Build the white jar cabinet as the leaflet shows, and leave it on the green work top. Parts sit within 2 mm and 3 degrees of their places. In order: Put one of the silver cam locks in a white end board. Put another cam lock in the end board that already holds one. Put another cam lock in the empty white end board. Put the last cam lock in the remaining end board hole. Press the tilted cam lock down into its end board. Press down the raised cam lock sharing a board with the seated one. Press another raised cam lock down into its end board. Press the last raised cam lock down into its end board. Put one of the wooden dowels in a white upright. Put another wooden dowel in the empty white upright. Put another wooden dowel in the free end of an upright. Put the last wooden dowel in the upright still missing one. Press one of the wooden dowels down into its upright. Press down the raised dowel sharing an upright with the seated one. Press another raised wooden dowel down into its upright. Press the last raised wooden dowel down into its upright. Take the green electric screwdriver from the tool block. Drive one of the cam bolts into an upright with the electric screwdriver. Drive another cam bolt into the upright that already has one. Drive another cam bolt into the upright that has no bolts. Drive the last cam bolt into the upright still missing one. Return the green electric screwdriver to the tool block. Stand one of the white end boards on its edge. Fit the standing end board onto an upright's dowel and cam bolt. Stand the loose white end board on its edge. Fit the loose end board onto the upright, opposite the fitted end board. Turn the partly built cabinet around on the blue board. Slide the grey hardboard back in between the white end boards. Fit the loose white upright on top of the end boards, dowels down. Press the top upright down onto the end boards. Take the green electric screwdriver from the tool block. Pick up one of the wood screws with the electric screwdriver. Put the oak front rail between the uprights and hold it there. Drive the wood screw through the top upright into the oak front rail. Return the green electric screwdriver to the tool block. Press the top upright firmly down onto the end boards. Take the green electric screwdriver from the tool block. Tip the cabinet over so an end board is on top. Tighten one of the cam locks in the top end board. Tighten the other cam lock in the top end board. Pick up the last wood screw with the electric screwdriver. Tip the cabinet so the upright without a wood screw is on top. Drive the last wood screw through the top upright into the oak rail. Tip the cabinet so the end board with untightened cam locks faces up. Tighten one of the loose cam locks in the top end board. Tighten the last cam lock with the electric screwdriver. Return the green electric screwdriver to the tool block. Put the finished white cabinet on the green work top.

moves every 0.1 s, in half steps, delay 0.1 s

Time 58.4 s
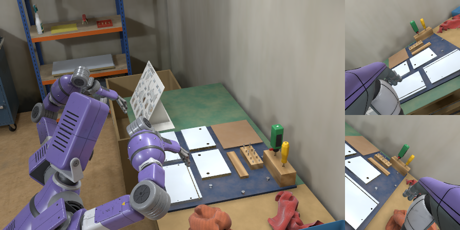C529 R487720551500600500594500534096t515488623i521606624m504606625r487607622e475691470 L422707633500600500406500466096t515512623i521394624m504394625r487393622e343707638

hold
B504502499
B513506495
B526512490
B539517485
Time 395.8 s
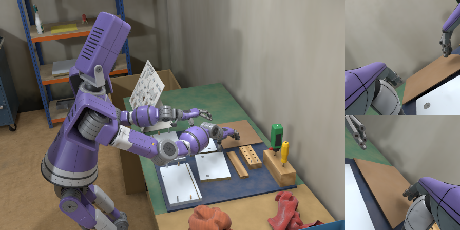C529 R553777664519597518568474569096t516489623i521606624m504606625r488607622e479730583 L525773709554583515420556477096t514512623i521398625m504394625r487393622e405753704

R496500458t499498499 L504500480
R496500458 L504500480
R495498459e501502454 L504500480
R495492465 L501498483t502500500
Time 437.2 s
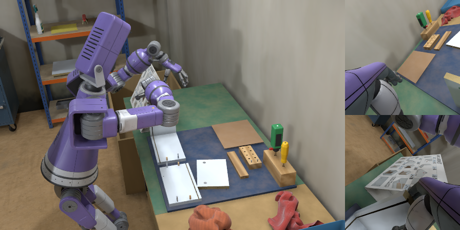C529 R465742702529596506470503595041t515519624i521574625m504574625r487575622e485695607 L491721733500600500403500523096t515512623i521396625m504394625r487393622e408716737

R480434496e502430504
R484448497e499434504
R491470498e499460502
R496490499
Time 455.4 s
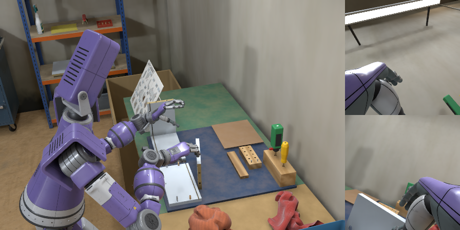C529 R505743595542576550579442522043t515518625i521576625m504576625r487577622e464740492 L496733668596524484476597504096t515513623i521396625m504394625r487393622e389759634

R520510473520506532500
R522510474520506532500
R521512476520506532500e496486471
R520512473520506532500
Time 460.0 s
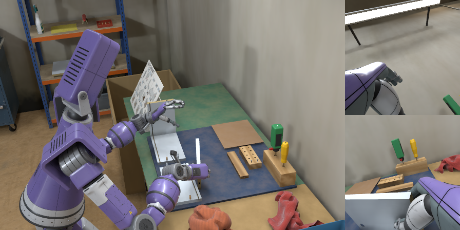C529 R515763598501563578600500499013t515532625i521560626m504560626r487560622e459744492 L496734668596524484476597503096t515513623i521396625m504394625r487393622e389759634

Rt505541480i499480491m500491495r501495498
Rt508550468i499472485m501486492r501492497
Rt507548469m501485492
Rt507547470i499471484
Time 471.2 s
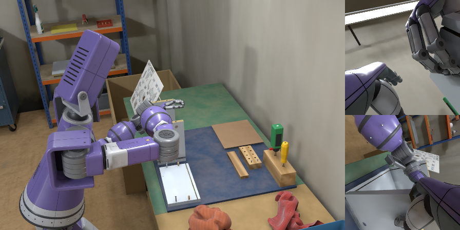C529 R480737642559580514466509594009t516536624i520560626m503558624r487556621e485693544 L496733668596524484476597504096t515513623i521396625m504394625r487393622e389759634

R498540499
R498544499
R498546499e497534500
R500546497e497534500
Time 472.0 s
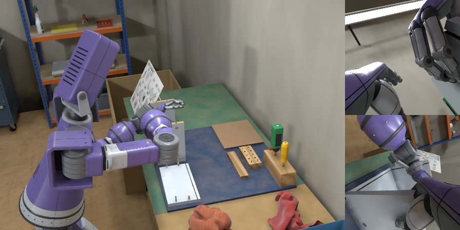C529 R479740642559579515466508594009t514535624i520559625m503557624r488555621e485696544 L495733668596524484476597504096t515513623i521396625m504394625r487393622e389759634

R501538498
R501542498
R501544498
R501546498
R503546497
hold
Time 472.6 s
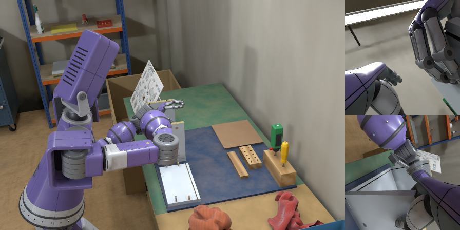C529 R479741642559579515466508594009t514534624i520559625m503557624r488555621e484697544 L495733667596524484476597504096t515513623i521396625m504394625r487393622e389759634

hold
hold
hold
R501530498 L502472501501508508500t500493502i500505501m500506500r500506500
R501522498 L500442497501514514500t500487502i500511501m500511500r500511500
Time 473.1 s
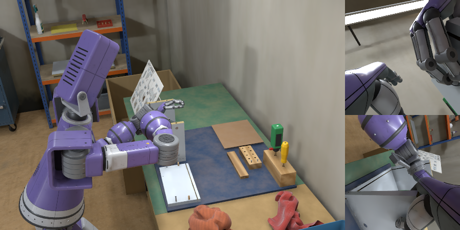C529 R479741642559579515466508594009t513534624i520559625m503557623r488555621e484697543 L495733667596525484476597504096t515512623i521396625m504394625r487393622e389759634

R500514500 L497420495503520521500t500486501i500510500m500512500r500512500
R500510500t506539480i500478490m501491496r501496498 L496416489506526524500t500489500i500506499m500512500r500512500
R500510500t501515496i500492498m501497499r500499500 L496424486509528526500t500494500i500506499m500512500r500512500e479414615
Rt500499500i501500500m500501500r500501500 L494446485512526526500i500511500m500512500r500512500
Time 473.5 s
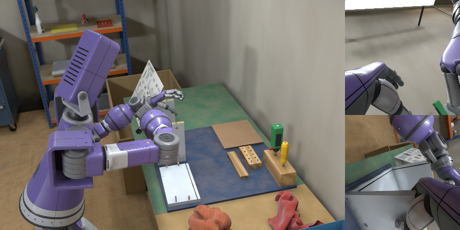C529 R479741642559580513466509594009t514534624i517559625m503557624r488555621e484697544 L494717665587540471462592512073t515497627i521408626m504408625r487408622e383749653

R500508500i502501500m500501500r500502500 L494466485515526526500t499499498i500511500m500512500r500512500
Rt500499500i501502500m500502500r500502500 L496484486518526523500t500493499i500511500m500505500r500505500
R500506500499500502500t500499499i501502500m500502500r500503500 L499492486518526523500t500490500i500504500m500505500r500505500
Rt501495499i501506500m500506500r500507500 L497496485518526523500t500489500i500504500m500503500r500503500
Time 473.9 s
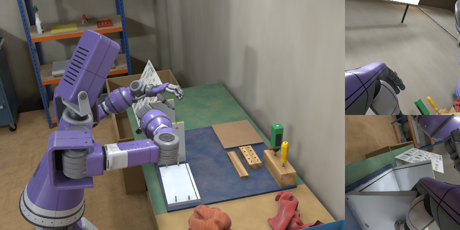C529 R479742642558580513466509594014t513531624i519561625m503559624r488557621e484697544 L493711662574556462452583528059t515494625i521420626m504420626r487420622e382733670

Rt501489499i501512500m500512501r500511500 L496498483519526521500t500495500i500504500m500504500
Rt501487500i501513500m500514501r500512500 L496498483519526521500t501480496i500514497m500508498
Rt501492501i501508500m501509501r500512501 L496498483518526523500t500498500i501500500m500501500
R498498499i501502500 L499498483518526523500
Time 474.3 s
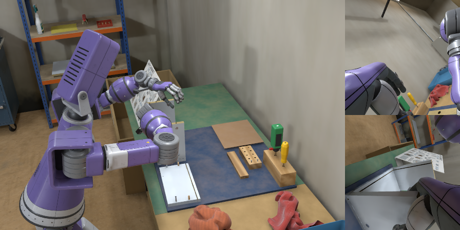C529 R479742642558580513466510594034t514522624i520572625m503570625r488567621e484697544 L491711658556572458447569548041t515482624i521427625m504425625r487423622e387721678

R487482497t501500500m501501500 L499498483520526522500i500493501
R474462494t500501500 L496498483520526522500m500498500
R462448492t500501500 L496500483520524522500
R458442491 L497500482519524521500
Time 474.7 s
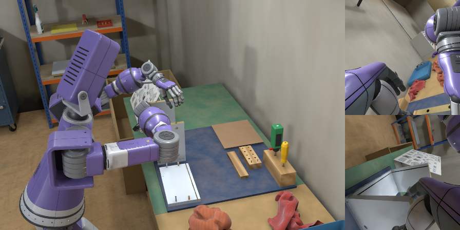C529 R475736641558580513466510594040t515519624i521574625m504574625r488575622e484695544 L490711654532587462448550569043t515482625i521424625m504424625r487423622e396711682

R460446492e499462510 L497498482518526523500
R465452492e499452507 L498498480519526524500
R485470487499502502500e503458497 L498498480519526521500
R502484479500504503500e507470482 L497498479519526521500
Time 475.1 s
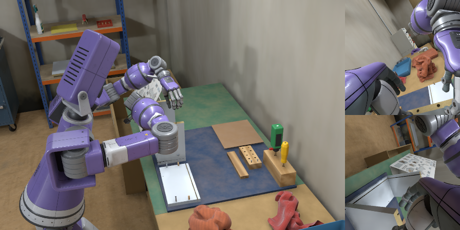C529 R468727640558580513466510594040t515519624i521574625m504574625r488575622e484687546 L488711651513594469454534582044t515483625i521424625m504423625r487423622e409707682

R519496456502512507500e516490459 L497502479519526524500
R530498431504518508500 L498504477520526522500
R537502413504522511500 L497524476520526520500e543482486
R542500404505522512500 L495544478520524517500e526486491
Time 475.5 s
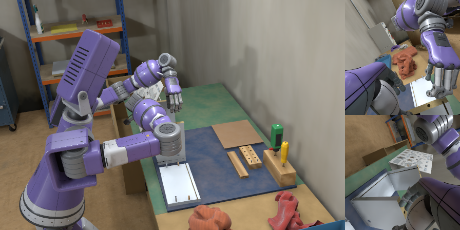C529 R472724629555583509475507597040t515519624i521574625m504574625r488575622e487683538 L487712647491598484469513594044t515483625i521424625m504423625r487423622e422704678

R541500401505524512500e517524399 L494558482517518514500e510492498
R540500406505524512500e510528401 L494558485512514507500e503500500
R532502425502520510500 L496536492e497504500
R524500444502514507500 Le497502500
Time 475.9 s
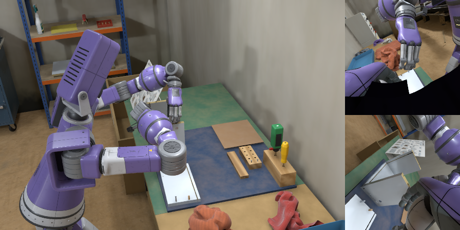C529 R480724609549587504491500600040t515519624i521574625m504574625r488575622e491688517 L485723643482598496481500598044t515483625i521424625m504423625r487423622e426702677

R512502471 L500504500500500500500
R505502491
hold
hold
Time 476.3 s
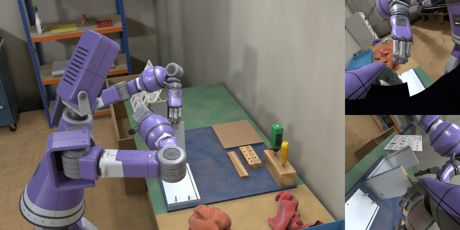C529 R482725603547588502495500600040t515519624i521574625m504574625r488575622e491689509 L485724643482598496481500598044t515483625i521424625m504423625r487423622e426702677

L497518500
L494536500
L492550501
L492552501
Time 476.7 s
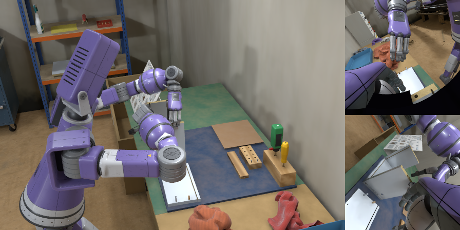C529 R482725603547588502495500600040t515519624i521574625m504574625r488575622e491689509 L485728643482598496481500598044t515483625i521424625m504423625r487423622e424704677

L491552498
L491548498
L493538499
L496528499
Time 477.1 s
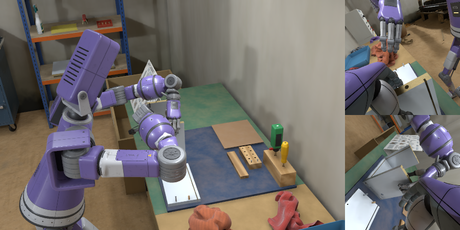C529 R482725603547588502495500600040t515519624i521574625m504574625r488575622e491689509 L483739643482598496481500598044t515483625i521424625m504423625r487423622e421708678

L498516499
hold
hold
Lt500496500i500502500m500503500r500503500
Lt500494500i500505500m500505500r500505500
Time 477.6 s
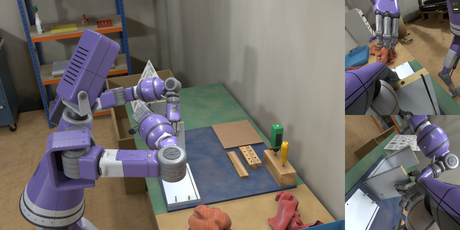C529 R482725603547588502495500600040t515519624i521574625m504574625r488575622e491689509 L482742643482598496481500598044t515483625i521424625m504423625r487423622e419709678

Lr500505500
Lt500495500i500505500m500505500r500505500
Lt500495500i500504500m500505500r500505500
Li500504500m500505500r500505500
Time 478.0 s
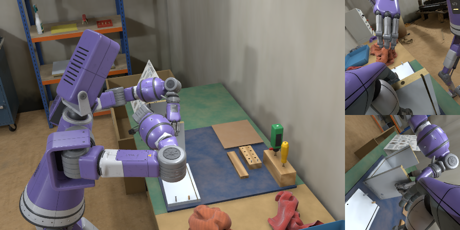C529 R482725603547588502495500600040t515519624i521574625m504574625r488575622e491689509 L482742643482598496481500598031t515476625i521430625m504429625r487429622e419709678

Lt500495500i500504500m500505500r500505500
Lt500495500i500504500m500505500r500505500
Lt500495500i500504500m500505500r500506500
Lt500495500i500505500m500505500r500506500
